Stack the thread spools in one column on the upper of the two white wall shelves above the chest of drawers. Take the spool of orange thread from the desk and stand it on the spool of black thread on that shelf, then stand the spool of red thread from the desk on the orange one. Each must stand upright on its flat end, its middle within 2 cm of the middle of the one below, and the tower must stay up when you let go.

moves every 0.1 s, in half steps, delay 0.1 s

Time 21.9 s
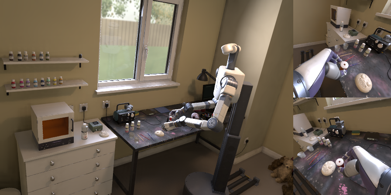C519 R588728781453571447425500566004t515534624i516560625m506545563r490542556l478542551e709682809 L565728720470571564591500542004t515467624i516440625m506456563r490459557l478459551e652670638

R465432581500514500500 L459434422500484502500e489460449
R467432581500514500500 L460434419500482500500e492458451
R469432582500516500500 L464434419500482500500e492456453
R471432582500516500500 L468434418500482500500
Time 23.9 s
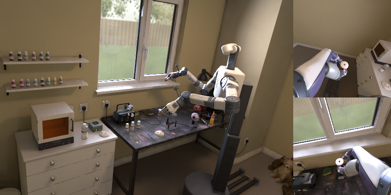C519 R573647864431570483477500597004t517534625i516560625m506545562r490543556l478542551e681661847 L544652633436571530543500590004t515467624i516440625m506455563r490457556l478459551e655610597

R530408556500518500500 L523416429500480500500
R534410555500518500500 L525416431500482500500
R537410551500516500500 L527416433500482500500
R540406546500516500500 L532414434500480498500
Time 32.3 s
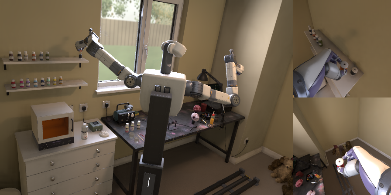C519 R698581717509571570599500487004t516534624i516560625m506545562r490543556l478542551e675622649 L359577758483571568597500525000t516464624i516443624m506455563r490457556l478459551e415555652

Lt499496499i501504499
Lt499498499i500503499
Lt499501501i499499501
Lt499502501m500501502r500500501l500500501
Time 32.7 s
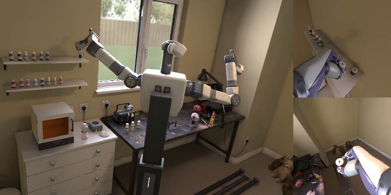C519 R698581716509571570599500487004t516534624i516560625m506545562r490543556l478542551e675622649 L359576757483571568597500525000t516460622i517448623m506455563r490457556l478459551e415555652

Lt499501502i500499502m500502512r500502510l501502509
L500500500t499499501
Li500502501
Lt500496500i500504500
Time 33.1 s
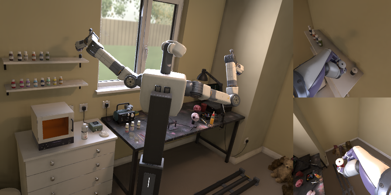C519 R698581717509571570599500487004t516534624i516560625m506545562r490543556l478542551e675622649 L359577758482571568597500525000t515461624i517446625m506457572r490460564l479461558e415555652

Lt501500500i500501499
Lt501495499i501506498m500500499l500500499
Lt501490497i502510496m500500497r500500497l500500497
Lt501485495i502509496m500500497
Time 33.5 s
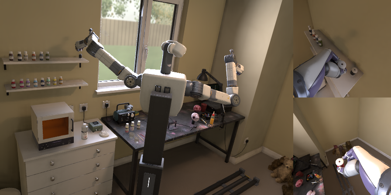C519 R698581717509571570599500487004t516534624i516560625m506545562r490543556l478542551e675622649 L359577758482571568597500525000t516463625i516448626m506457574r490459566l479461560e415555652

L496502503506500501500t500486495i501507496m500500497r500500497l501500497
L493504505511500502500t501489497i501504498m500500497r500500497l501499498
L487508508519500505500t501492497i500502498m500500497l501499498
L482510511525500506500t501493498i501505498m500500497r500500497l500500498
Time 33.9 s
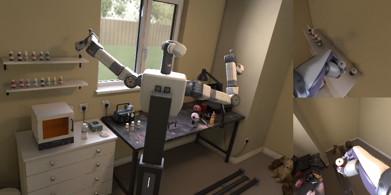C519 R698581716509571570599500487004t516534624i516560625m506545562r490543556l478542551e675622649 L359577758482569570597500525000t515460624i517449625m506457570r490460563l479461556e414556651

L478512514530500507500t501497499i500504499m500500497l500500498e484524487
L478512514530500507500m500499498r500499498
L482512515528500508500l500499499
L486510512525500506500
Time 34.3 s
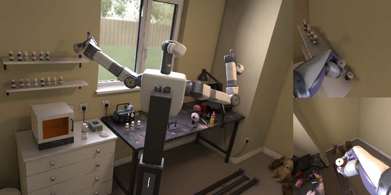C519 R698581716509571570599500487004t516534624i516560625m506545562r490543556l478542551e675622649 L354579761479552583597500525000t515459624i516447625m506456566r490459559l479460554e411561648

L489508510519500505500m500500501
L491506508513500504500l500500501
L494502503509500503500
Lr500500501
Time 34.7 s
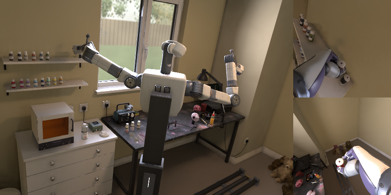C519 R698581717509571570599500487004t516534624i516560625m506545562r490543556l478542551e675622649 L352580764477539589597500524000t515460624i516448625m506456567r490459559l478459553e408567648

hold
L500500500
Ll501500500
L501500508496500499500
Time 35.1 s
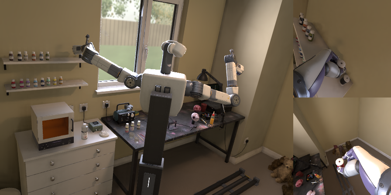C519 R698581716509571570599500487004t516534624i516560625m506545562r490543556l478542551e675622649 L351580764477537590597500525000t515460624i516448625m506456567r490459560l478459554e408568648

L503498518493500497500
L505498532489500498500
L509500541483500497500
L512502545483500497500
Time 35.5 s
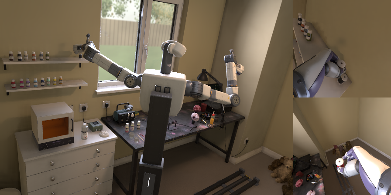C519 R698581716509571570599500487004t516534624i516560625m506545562r490543556l478542551e675622649 L352580768478543588597500524000t515460624i516448625m506456567r490459560l479459554e410565652

L511504543485500496500
L508510533487500496500
L504510526491500497500
L503512516496500499500
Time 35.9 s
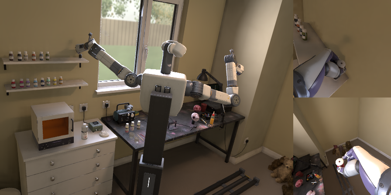C519 R698581717509571570599500487004t516534624i516560625m506545562r490543556l478542551e675622649 L354582776479552583597500524000t515460624i516448625m506456567r490459560l479459554e415562664

L501512506
L500508502498500500500
hold
hold
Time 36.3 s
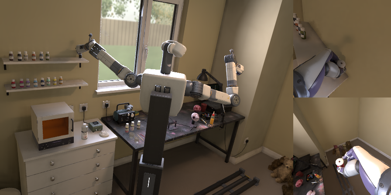C519 R698581716509571570599500487004t516534624i516560625m506545562r490543556l478542551e675622649 L354584778479554582597500524000t515460624i516448625m506456567r490459560l479459554e417562667

hold
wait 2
L502502498
L502504498
L500506498
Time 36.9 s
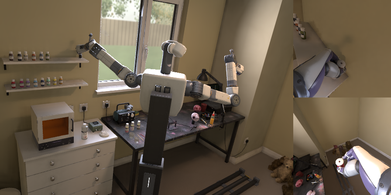C519 R698581717509571570599500487004t516534624i516560625m506545562r490543556l478542551e675622649 L355584778479554581597500524000t515460624i516448625m506456567r490459560l479459554e417562667

L500504500
L500504500
L500504500
L500506500
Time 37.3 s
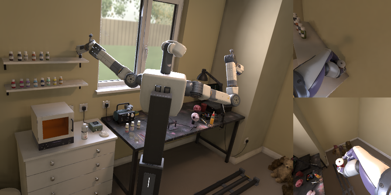C519 R698581716509571570599500487004t516534624i516560625m506545562r490543556l478542551e675622649 L355585778479554581597500524000t515460624i516448625m506456567r490459560l479459554e416562667

hold
L500504500
L500504500
hold
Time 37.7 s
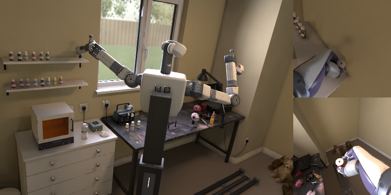C519 R698581716509571570599500487004t516534624i516560625m506545562r490543556l478542551e675622649 L355586778479554581597500524000t515460624i516448625m506456567r490459560l479459554e416562667

hold
L500502500
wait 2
L500502500
hold
L500500500
hold
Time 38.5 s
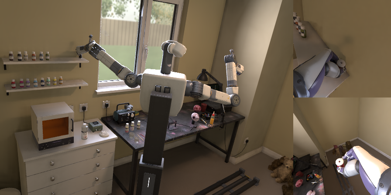C519 R698581716509571570599500487004t516534624i516560625m506545562r490543556l478542551e675622649 L355587778479554581597500524000t515460624i517448625m506456567r490459560l479459554e416562667

hold
hold
hold
hold
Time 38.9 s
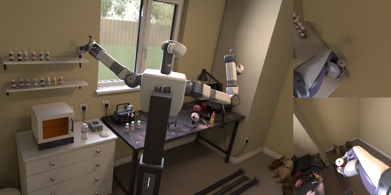C519 R698581717509571570599500487004t516534624i516560625m506545562r490543556l478542551e675622649 L355586778479554581597500524000t515460624i517448625m506456567r490459560l479459554e416562667

hold
Lt500498500i500502500
L500500498t500501500i500499500
Lt500503500i500498500
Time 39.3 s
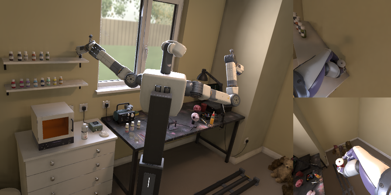C519 R698581716509571570599500487004t516534624i516560625m506545562r490543556l478542551e675622649 L355586778479554581597500524000t515460624i516447626m506456567r490459560l479459554e416562667

Lt500504500i499495500
Lt500513500i498484500m500500502r500500502l500500502
Lt500523500i499480500m500501505r500502503l500502503
Lt500519500i499480499r500502503
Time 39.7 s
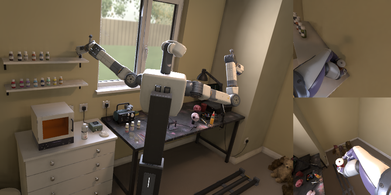C519 R698581716509571570599500487004t516534624i516560625m506545562r490543556l478542551e675622649 L355586778479554581597500524006t515469624i515438626m506456568r490459561l479459555e416562666

Li500488500m500501504r500501503l500501503
Rt500511496 Lm500500502
Lm500499502r500500502
Lr500500502l501500501
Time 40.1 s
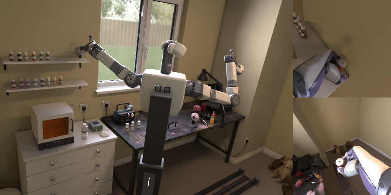C519 R698581716509571570599500487004t516534624i516560625m506545562r490543556l478542551e675622649 L355586778479554581597500524029t515484624i515422626m506457573r490460564l478461558e416562666

hold
L503496491r500499501
L506492477
R500500500 L511486456
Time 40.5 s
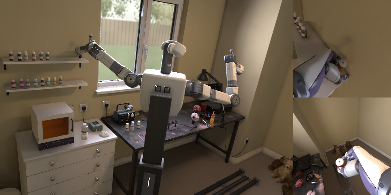C519 R698581717509571570599500487004t515534624i516560625m506545562r490543556l478542551e675622649 L355586777479554582597500524030t515484624i515422626m506456574r490460566l479461559e416562666

L516482440
L524476425
L535472415e481500408
L546470411e490492404
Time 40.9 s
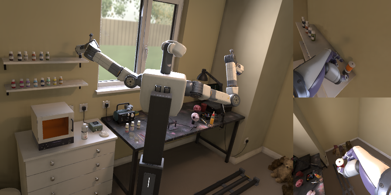C519 R698581717509571570599500487004t515534624i516560625m506545562r490543556l478542551e675622649 L359582763479554582597500524030t515484624i515422626m506456574r490460566l479461559e411563652

L554468412e503482406
L565470416e512476413
L574472421e519472418
R500500500 L579476428e522472427
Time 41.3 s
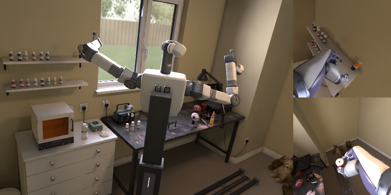C519 R698581717509571570599500487004t515534624i516560625m506545562r490543556l478542551e675622649 L370576747479554582597500524030t515484624i515422626m506456574r490460566l479461559e410560632

L585478435e526474437
L591480440e527474445
L595482448e523482456
L586486457e508502472
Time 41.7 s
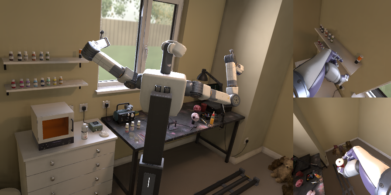C519 R698581717509571570599500487004t515534624i516560625m506545562r490543556l478542551e675622649 L390571732479554582597500525030t515484624i515422626m506456574r490460566l479461559e415555618

Rt502511497 L568490470e498510486
L540494485
L515498495
hold
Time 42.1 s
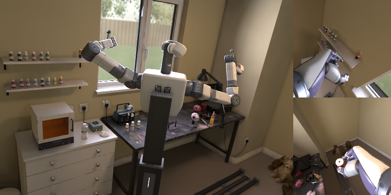C519 R698581716509571570599500487004t515534624i516560625m506545562r490543556l478542551e675622649 L402569726479554582597500525030t515484624i515422626m506456574r490460566l479461559e416555614

hold
L500500500
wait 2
L500498500
hold
